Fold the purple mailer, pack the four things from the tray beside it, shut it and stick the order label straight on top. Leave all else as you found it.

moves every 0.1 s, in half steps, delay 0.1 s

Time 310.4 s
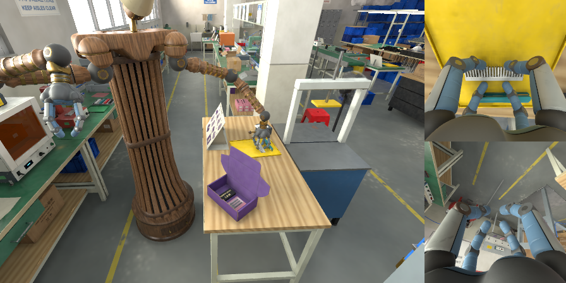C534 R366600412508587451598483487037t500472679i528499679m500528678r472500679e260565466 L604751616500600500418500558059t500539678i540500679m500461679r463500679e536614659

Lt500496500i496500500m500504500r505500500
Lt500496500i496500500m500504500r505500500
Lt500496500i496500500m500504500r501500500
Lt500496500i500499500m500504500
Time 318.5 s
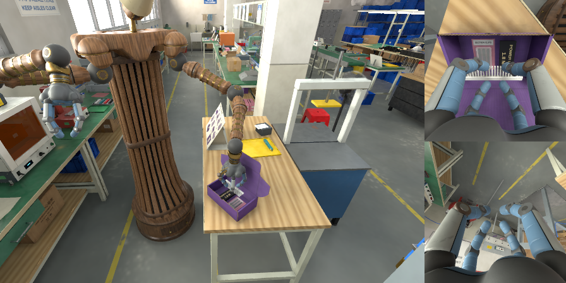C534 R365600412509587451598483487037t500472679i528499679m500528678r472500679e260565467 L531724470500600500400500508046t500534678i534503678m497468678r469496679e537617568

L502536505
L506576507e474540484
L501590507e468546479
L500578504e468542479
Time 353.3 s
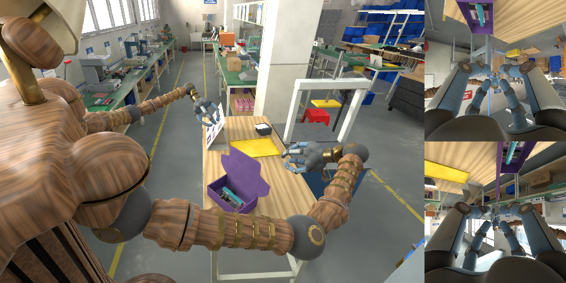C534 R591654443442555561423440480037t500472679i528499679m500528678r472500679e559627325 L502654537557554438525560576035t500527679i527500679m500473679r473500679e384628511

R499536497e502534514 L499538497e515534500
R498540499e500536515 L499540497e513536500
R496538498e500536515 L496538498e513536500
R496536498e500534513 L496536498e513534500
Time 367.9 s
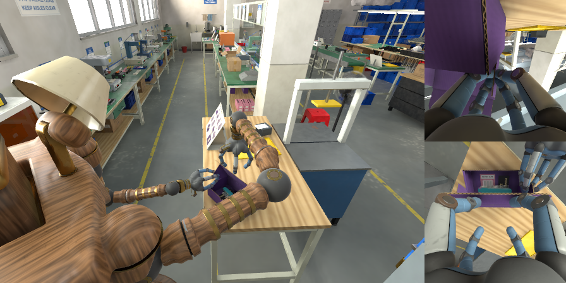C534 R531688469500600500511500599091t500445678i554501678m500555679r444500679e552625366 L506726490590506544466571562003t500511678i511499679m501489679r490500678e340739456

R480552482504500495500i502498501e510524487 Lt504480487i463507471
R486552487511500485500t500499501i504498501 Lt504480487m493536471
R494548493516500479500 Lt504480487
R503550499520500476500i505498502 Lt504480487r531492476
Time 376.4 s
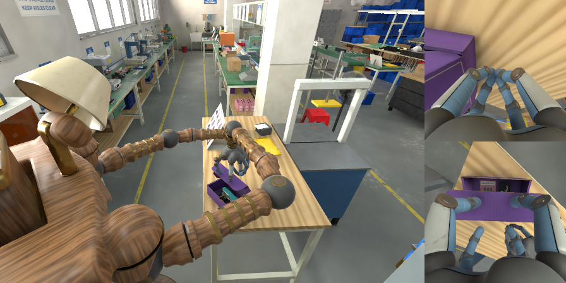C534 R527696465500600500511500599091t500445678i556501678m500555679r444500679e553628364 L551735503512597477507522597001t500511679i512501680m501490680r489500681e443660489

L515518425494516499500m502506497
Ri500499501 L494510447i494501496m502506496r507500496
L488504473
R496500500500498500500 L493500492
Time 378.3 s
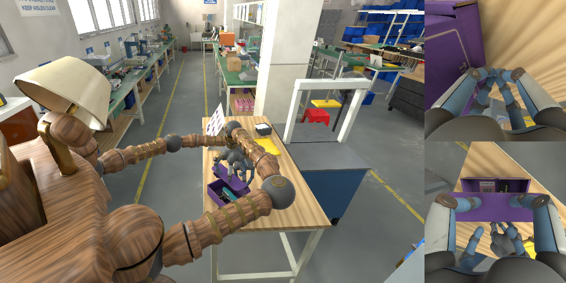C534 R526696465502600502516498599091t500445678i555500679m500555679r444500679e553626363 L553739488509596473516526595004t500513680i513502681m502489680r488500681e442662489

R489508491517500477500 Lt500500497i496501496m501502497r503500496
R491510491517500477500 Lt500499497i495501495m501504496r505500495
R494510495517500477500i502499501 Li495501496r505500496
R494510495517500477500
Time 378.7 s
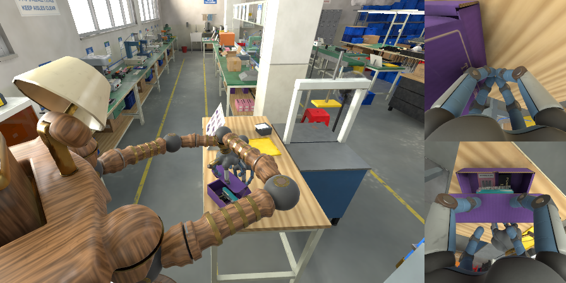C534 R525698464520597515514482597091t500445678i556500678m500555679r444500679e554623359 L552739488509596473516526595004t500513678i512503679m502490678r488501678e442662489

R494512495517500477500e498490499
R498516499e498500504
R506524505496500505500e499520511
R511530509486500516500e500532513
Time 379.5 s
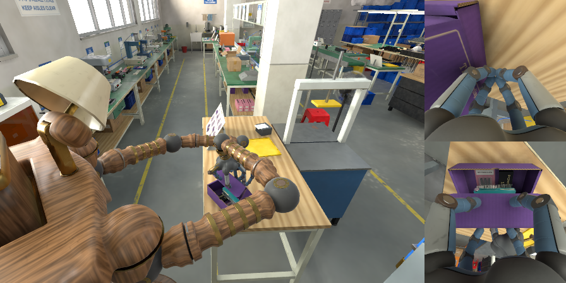C534 R527707466516598512514485598091t500445678i557499679m500555679r444500679e555629361 L552739488509596473516526595004t500513677i513503679m502490678r489501678e442662489

R500532500485500517500
R495536496491502511500i499502500
R488532492500502500500e498516508
R484530488506500492500t500500501
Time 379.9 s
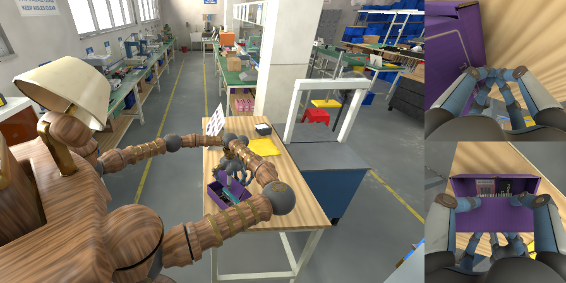C534 R527713466506600505516495599093t500444679i558499680m499557679r443501679e554634363 L552739488509596473516526595004t500513677i513503679m502490678r489500679e442662489

R483528485508500488500t500503500i494502499m501496500r505499499
R485524489506500492500t500506499i490501498m502492499r509499499
hold
hold
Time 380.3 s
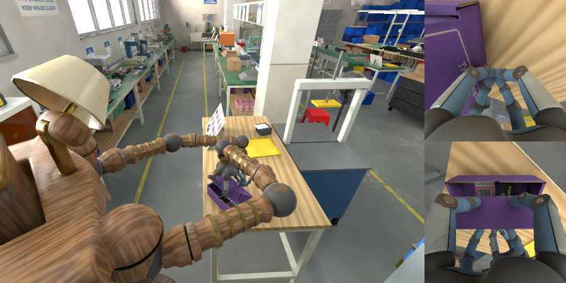C534 R524718464513599510515488598091t500445679i555499679m499556679r444501679e555634362 L552739488509596473516526595004t500513677i513503679m502490678r489500679e442662489

Lr505499498
Rt500502499i496501499m501495499r506499499
Rt500501499i498501499m501496499r504499499
Rm501497499r503499499
R497504497500500500500i499502499
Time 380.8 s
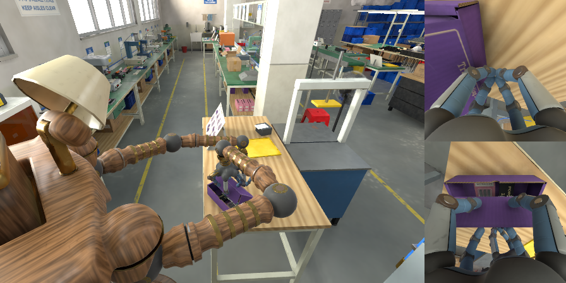C534 R524718464513599510515488598089t500446678i554498678m499555678r445501679e555634362 L552739488509596473516526595004t500513677i513503679m502490678r489500679e442662489

R492514494503500495500t500500501i500502500m501499500r502498500
R485526489508500488500r501498500
R484534488512500484500t500499500i500502500
R484536486514500480500m501500500r500499500e498504504
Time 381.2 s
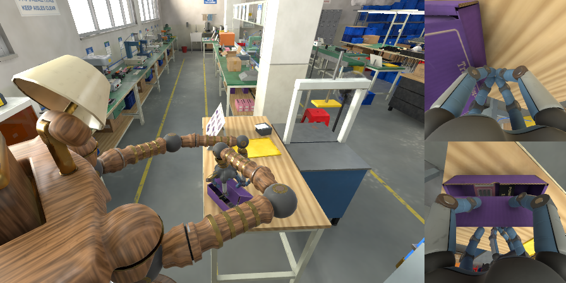C534 R522721463520597514514483597091t500445679i555498678m499555678r445501678e555635361 L552739488509596473516526595004t500513677i513503679m502490678r489500679e442661489

R486536487517500477500i500502500
R484530488515500481500 Lr505498497
R482514487501500498500t500499500i500502500m501501500r499498500
R483502485486500516500t500497500i503501500m501503500r497498500 L497492505t500499499
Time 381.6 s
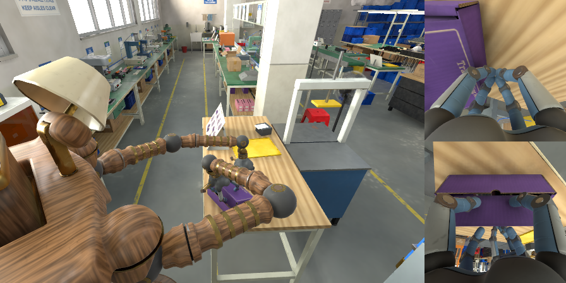C534 R520727461534591525511470595093t500444678i556499679m498557678r443503679e555635362 L552739488509596472516526595004t500513677i513503679m502490678r489500679e442662489

R485502489482500525500t500496500i504501500m502503500r497497500e501508498 L497472531t500503500i502500499m500498500r499499499
R487506490481500527500t500496500i504501500m502503500r497497500e500514500 L492450556502496501500t500511501i510500500m500489501r490499500
R488510492482500525500t500496500i505501500m503504500r496497500 L478446558504486500500t500514501i515500501m500484501r485499501e486470516
R490516493484500521500i503500500r497496500 L462450549508474502500i513499501e462470535
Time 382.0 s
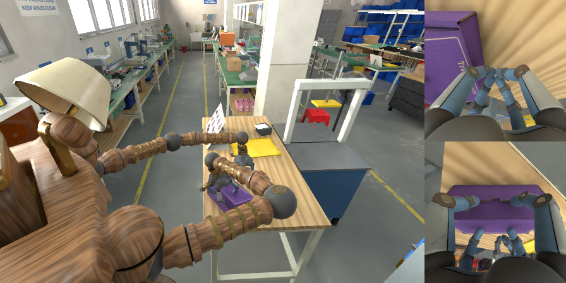C534 R517728458518597513514484598103t500439678i560500679m498562678r438502679e555637361 L551732496510596474514525596017t500520678i518503678m502484678r485499678e441657491

R491520496489500515500 L454452543510468502500t500504501i507499501m499492501r492500501e446472541
R491524496493500510500m502501501 L451456539508468502500i502499500m499497500r497500500e451476539
R494524495r500498501 L453454540508468502500t500499500i499499500m499500500
R497520497 L455456541507468503500r500501500
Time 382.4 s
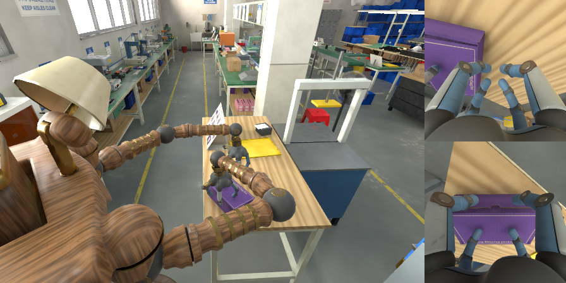C534 R515733457509599507515492598107t500437678i562500679m500564679r436499679e555641362 L542722506514598483491518598034t500527679i527502679m502474679r474499679e427651502

R499512497m502499500 L455454541507468503500t500499500m499501500
Rm501498500r501500500 L454454538507468503500t500499500i499499500
L453454540510468502500t500499500r501500500e465466519
R497496497t500503500i497500500m500496500r504501500 L459460536508472502500t500499500e474468514
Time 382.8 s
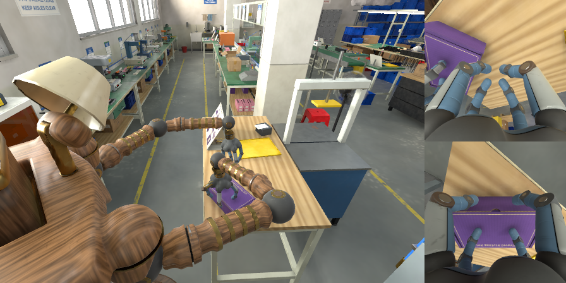C534 R515734457510599507516492598108t500437678i562500679m501565679r436499679e555642362 L532713516515599493466512593032t500526679i526501679m501475679r474500679e416644508

R495466496t500508500i491500500m500491500r509501500 L477476520504484502500t500499500i499499500
R494434493t500511500i488500500m499488500r512501500 L492492503
R496424480503500495500t500511500i488500500m499488500r512501500 Li499500500
R496432465508500488500t500511500i489500500m499487500r512501500 L499498497502500501500
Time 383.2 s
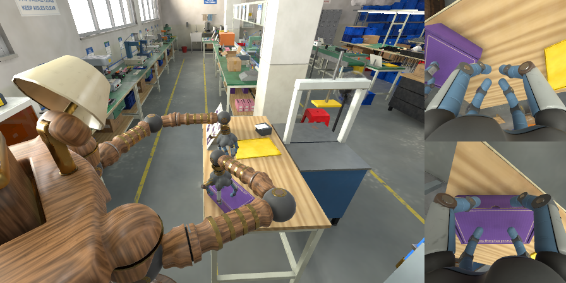C534 R514725456509599507516492598088t500447678i553500679m500555679r446500679e556636360 L528709520515599497457509590031t500525679i525500679m501475679r475500679e414641509

R496446452512500484500t500511500i489500500m500487500r512500500e511454461 L499498497
R495454445515500481500t500511500i488500500m500487500r513500500e511454457
R496458441517500477500t500511500i488500500m500487499r513500499e508456458
R496464446515500478500t500503499i495500498m500494498r506500498e504460467
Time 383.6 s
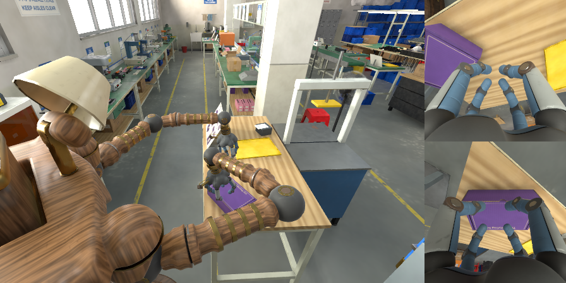C534 R514714446523596517513480597059t500461679i539500679m500539679r461500679e558625350 L528709520515599498457508590031t500525679i525500679m501475679r475500679e414641509

R497480468508500488500t500511496i484500493m500483493r517500493
R498492490502500496500t500503501i497500501m500498501r503500501
R500500500t500505499i493500498m500493498r507500498
Rt500512495i482500492m500482492r517500492
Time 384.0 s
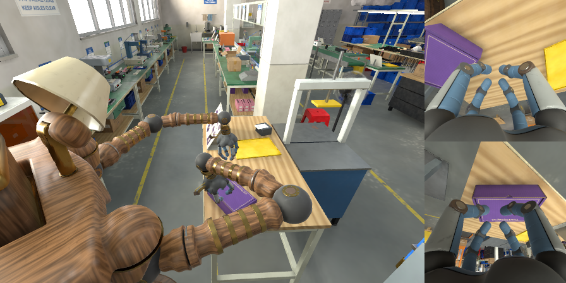C534 R514710441530593522511473596040t500469678i529500677m500529677r472500677e558622348 L528709520515599498457508590031t500525679i525500679m501475679r475500679e414642509

Rt500501500i499500500m500499500r501500500
Rt500495503i509500505m500509505r491500505
L497496497
Rt500496502
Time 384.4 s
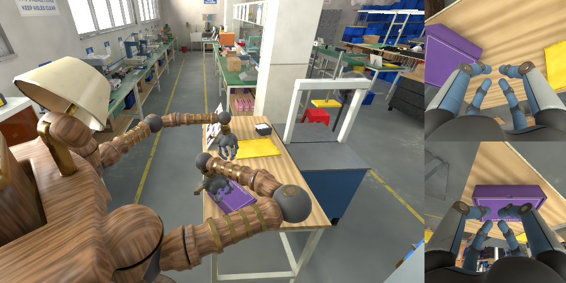C534 R514710441530593522511474596038t500470678i528500677m500527677r473500677e558622348 L528709520515599498457508590031t500525679i525500679m501475679r475500679e414642509

Rr497500501 L499498497
hold
Rm500501500
R499498497t500501500i499500500m500499500r501500500 Lt500501500i501500500r499500500
R522496495505508503500t500505500i495500500m500495500r505500500 L498494481499490502500t500506500i506500500m499494500r494500500
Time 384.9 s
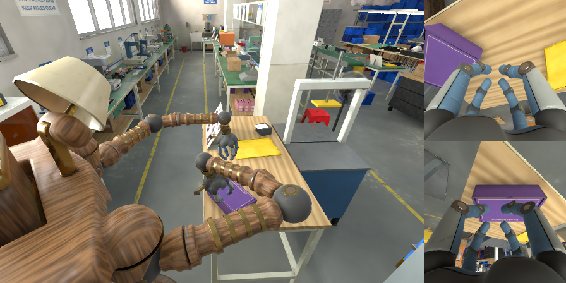C534 R514710441530593522511474596044t500468679i532500679m500532679r468500679e558622348 L528709520515599498457508590031t500525679i525500679m501475679r475500679e414642509

R556494493515520505500t500505500 L495490458497476505500t500507500i507500500m499493500r493500500
R580494488522528506500t500505500i495500500m500494500r505500500e522522424 L496486441497468507500e512488492
R585494487523532506500t500504499i495500498m500494498r506500498e519522421 L496486437497466507500e514486493
R587492487522532506500t500511495i485500493m500484492r516500492e515526423 L495486438495466506500e513488495
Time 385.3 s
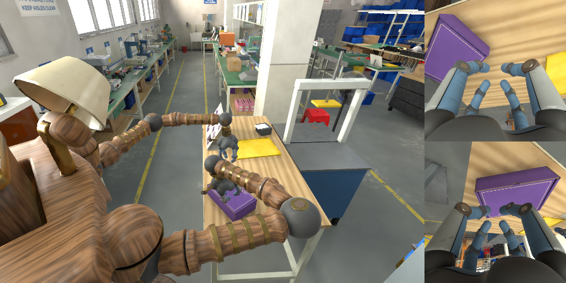C534 R529709439531591528530462587031t500474679i526500679m500525679r474500679e562625333 L527706510511599499438508578044t500532679i531500679m500468679r468500679e415639508

R584492490522530506500t500503499i496500498m500495498r505500498e512534431 L493488439495464506500
R583494492522530506500t500506497i492500496m500492496r508500496e510530430 L492486441495464506500
R583494492523530506500t500495503i507500504m500508504r492500504 L494488442495466506500
R584494490524530505500m500508504 L494488442495466506500
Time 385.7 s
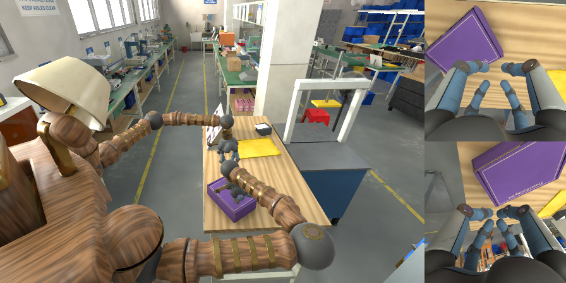C534 R548708438534587535551451571017t500480676i518500675m500517675r483500675e564632317 L526704497507600498419507558045t500532679i532500679m500468679r468500679e417636507

R584492490522532504500 L495486440495466506500
R581494491522532506500r497500502e500532456 L495486440497466507500
R581494491522530506500 L492488441497464507500
R581494491522530504500 L491488443495464506500e520490490
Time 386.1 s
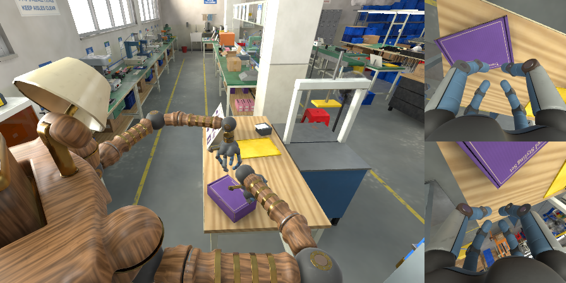C534 R567706436540582541568444548029t500475679i524500679m500524679r475500679e564639306 L525702484503600497406503534045t500532679i532500679m500468679r468500679e420634505

R581492491522532504500 L494488442495466506500e523492489
R581492491522532504500 L494486442495466506500e523494489
R582494494522530504500 L492488441495466506500e521492488
R582494494522530506500 L491488443495466506500
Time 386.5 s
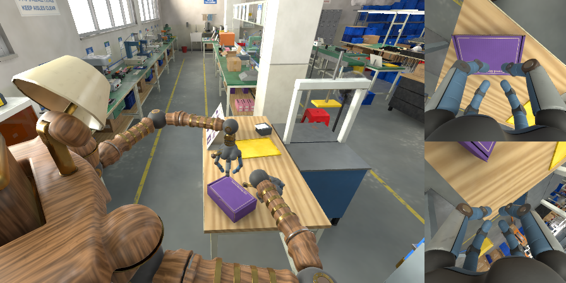C534 R586705434547577544578441521029t500475679i524500679m500524679r475500679e563647299 L523699471499600494400499508045t500532679i532500679m500468679r468500679e423631503

R580492493522530506500 L491486443495466506500
R580490493522530504500e495538491 L493486444495464506500
R579492495524532505500e496538500 L491488443495464506500
R579492495522532504500e497536503 L491488443495466506500
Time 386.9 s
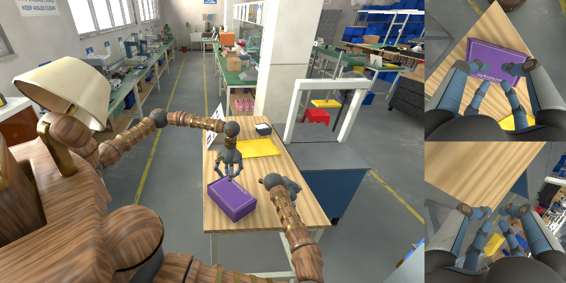C534 R602704432552573545582443496029t500475679i524500679m500524679r475500679e562654296 L522697460496600491401495485045t500532679i532500679m500468679r468500679e426630502

R580494493522530504500e497538512 L491488443495466506500
R579492495522530504500e497538516 L492490459496474505500
R579492495522532504500e497536521 L495494482
R579492497522532506500e498532523
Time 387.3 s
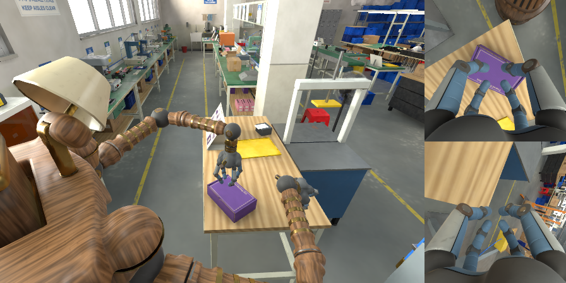C534 R624702430561567543579451464029t500475679i524500679m500524679r475500679e561663298 L521695450495599488407491464045t500532679i532500679m500468679r468500679e429628500

R579492497522530506500e498530528
R579492495522530504500e498530532
R579490495522532504500e499522535 L498498499500500500500
R557494495516524503500
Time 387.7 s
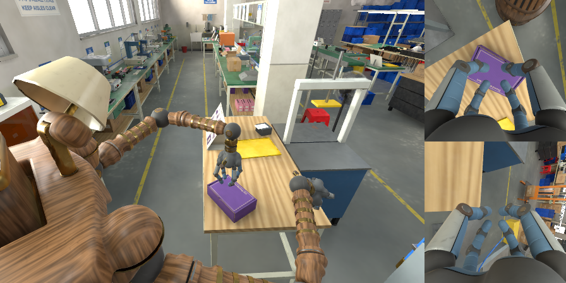C534 R642701428567564538570463439029t500475679i524500679m500524679r475500679e561668303 L521695450495599487407490464045t500532679i532500679m500468679r468500679e429628500

R524494500
hold
hold
R496496500501500498500
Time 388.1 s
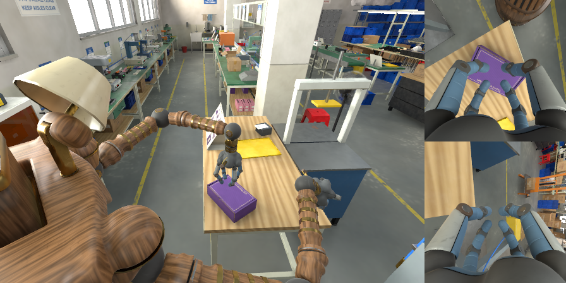C534 R646701428568563537567465435029t500475679i524500679m500524679r475500679e561669305 L521695450495599487407490464045t500532679i532500679m500468679r468500679e429628500

hold
hold
L497500503
hold
hold
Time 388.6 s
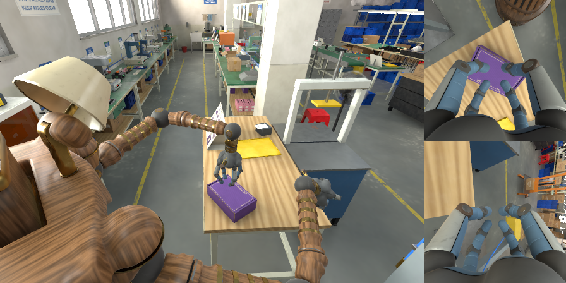C534 R646701428569562538567465435029t500475679i524500679m500524679r475500679e561669304 L521695450495599488407490464045t500532679i532500679m500468679r468500679e428628500

hold
hold
B502501501
B505504502
B509507504
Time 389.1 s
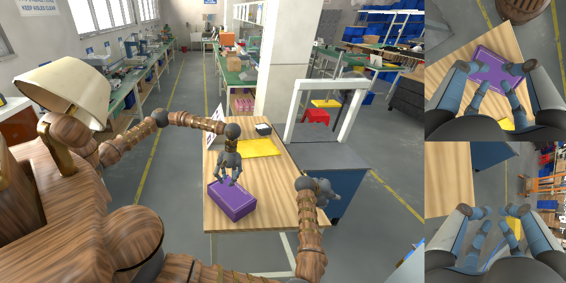C534 R646701429569562538567465435029t500475679i524500679m500524679r475500679e561669306 L521695451495599488407490464045t500532679i532500679m500468679r468500679e428628501

B513510505
B516513506
L497500501 B519516507
B522519508
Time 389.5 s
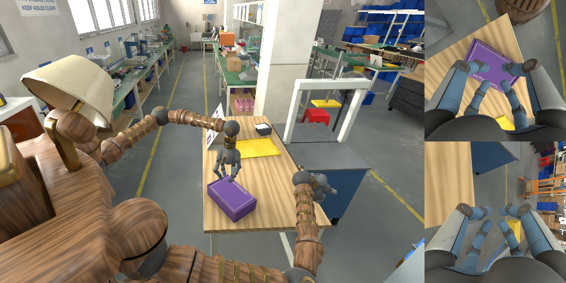C534 R645701441568562539569465436029t500475679i524500679m500524679r475500679e563669318 L521695461495599487408490463045t500532679i532500679m500468679r468500679e427629510

B525521510
B528523511
B531525512
B533528512
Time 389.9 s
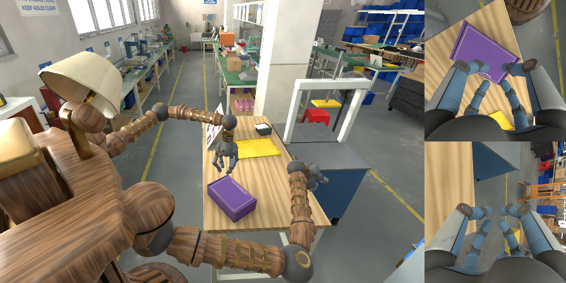C534 R644701463567562541570465438029t500475679i524500679m500524679r475500679e566669339 L519695479495599487409491460045t500532679i532500679m500468679r468500679e423628527

B535530514
B538531515
B540533515
B541534515
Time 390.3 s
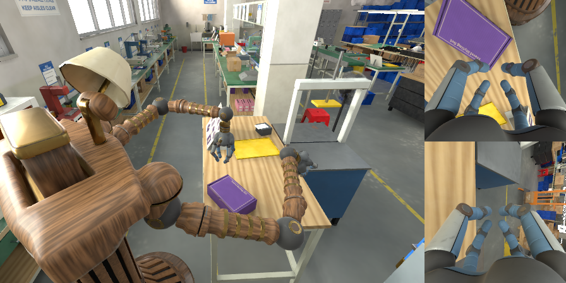C534 R641701494565562544573465441029t500475679i524500679m500524679r475500679e568669367 L515695505496599487411491456045t500532679i532500679m500468679r468500679e418628549

B542535516
B543536517
B544537518
B545538518
